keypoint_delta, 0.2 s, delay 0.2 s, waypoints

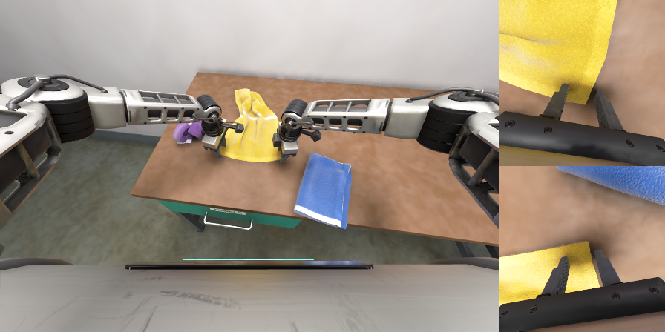R 123 515 376, -1 100 9, 8 9 -99, 43. L -112 519 402, 3 100 9, -29 9 -95, 44. Base. Head 0 58. Camera 1338, 0 85 53, 100 0 0

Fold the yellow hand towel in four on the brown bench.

R500502500500499500500499500 L501505500497501500497501500 E500500
